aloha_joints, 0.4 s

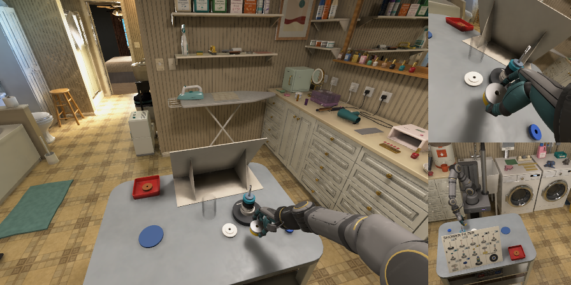R joints 107 23 76 131 32 24 -57, 406 -102 936, 1 34 -94, 100 -1 0, 26, tips 12 13 105, 13 67 105, 5 36 56. Torso joints 541. Base. Camera 27 139 1537, 84 -19 -51, -22 -98 0
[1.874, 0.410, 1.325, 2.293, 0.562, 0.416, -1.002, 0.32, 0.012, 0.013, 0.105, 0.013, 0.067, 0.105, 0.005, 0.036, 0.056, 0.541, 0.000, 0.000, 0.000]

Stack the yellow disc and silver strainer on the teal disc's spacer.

[1.815, 0.253, 1.341, 2.067, 0.554, 0.634, -0.790, 0.14, 0.014, 0.019, 0.104, 0.013, 0.062, 0.105, 0.005, 0.036, 0.057, 0.541, 0.000, 0.000, 0.000]
